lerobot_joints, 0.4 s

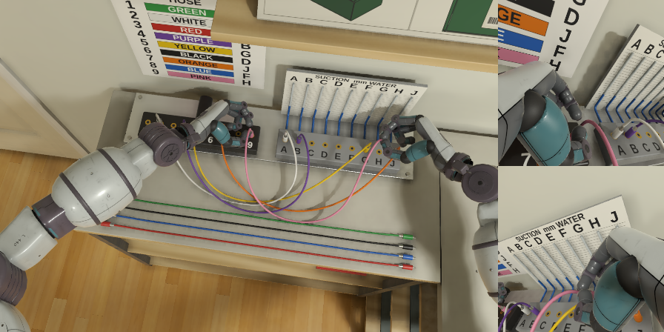R joints 110 53 -72 76 122 -40 21, 941 -252 142, -1 85 -53, 100 1 0, 0, tips 22 49 134, 28 65 136, 9 56 78. L joints 118 43 -92 82 105 -21 46, 947 72 73, 1 -82 -57, -100 -2 1, 2, tips 24 -42 133, 27 -75 135, 8 -54 92. Torso joints 292. Base. Camera 478 -9 1094, 34 6 -94, 16 -99 -1
{"right_j1.pos": 110.2, "right_j2.pos": 53.1, "right_j3.pos": -71.8, "right_j4.pos": 75.5, "right_j5.pos": 121.9, "right_j6.pos": -39.6, "right_j7.pos": 21.3, "right_grip.pos": 0, "right_thumb_x.pos": 21.9, "right_thumb_y.pos": 48.7, "right_thumb_z.pos": 133.7, "right_index_x.pos": 27.8, "right_index_y.pos": 64.8, "right_index_z.pos": 136.4, "right_middle_x.pos": 8.8, "right_middle_y.pos": 56.3, "right_middle_z.pos": 77.9, "left_j1.pos": 117.6, "left_j2.pos": 43.1, "left_j3.pos": -91.6, "left_j4.pos": 81.7, "left_j5.pos": 105.2, "left_j6.pos": -20.7, "left_j7.pos": 45.6, "left_grip.pos": 2, "left_thumb_x.pos": 24.2, "left_thumb_y.pos": -42.3, "left_thumb_z.pos": 133.1, "left_index_x.pos": 26.6, "left_index_y.pos": -75.2, "left_index_z.pos": 134.9, "left_middle_x.pos": 8.3, "left_middle_y.pos": -54.5, "left_middle_z.pos": 91.7, "t1.pos": 291.7, "forward.pos": 0.0, "left.pos": 0.0, "turn_left.pos": 0.0}

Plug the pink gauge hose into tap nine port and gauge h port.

{"right_j1.pos": 110.2, "right_j2.pos": 53.2, "right_j3.pos": -71.9, "right_j4.pos": 75.6, "right_j5.pos": 121.9, "right_j6.pos": -39.6, "right_j7.pos": 21.4, "right_grip.pos": 0, "right_thumb_x.pos": 26.0, "right_thumb_y.pos": 59.9, "right_thumb_z.pos": 127.6, "right_index_x.pos": 30.0, "right_index_y.pos": 53.9, "right_index_z.pos": 129.4, "right_middle_x.pos": 8.8, "right_middle_y.pos": 56.2, "right_middle_z.pos": 78.0, "left_j1.pos": 118.0, "left_j2.pos": 43.3, "left_j3.pos": -91.2, "left_j4.pos": 81.8, "left_j5.pos": 105.2, "left_j6.pos": -21.4, "left_j7.pos": 45.7, "left_grip.pos": 3, "left_thumb_x.pos": 24.6, "left_thumb_y.pos": -40.8, "left_thumb_z.pos": 133.5, "left_index_x.pos": 27.1, "left_index_y.pos": -75.5, "left_index_z.pos": 135.3, "left_middle_x.pos": 8.0, "left_middle_y.pos": -54.7, "left_middle_z.pos": 92.4, "t1.pos": 291.8, "forward.pos": 0.0, "left.pos": 0.0, "turn_left.pos": 0.0}
